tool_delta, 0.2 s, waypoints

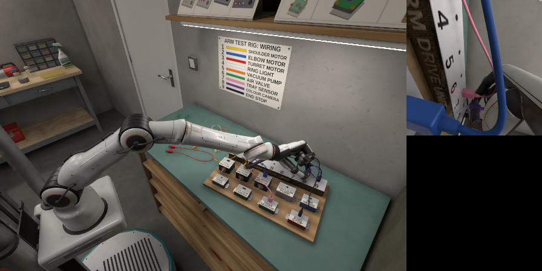R 399 656 570, 70 55 -46, 56 -3 83, 0, tips 22 52 155, 27 79 158, 9 64 88, -14 61 79, -31 59 72. Base. Camera 731, -4 60 80, 100 7 0

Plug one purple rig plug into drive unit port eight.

R496497505500509501501t504511495i501489494m500500500r500500500l500501500 B500500500
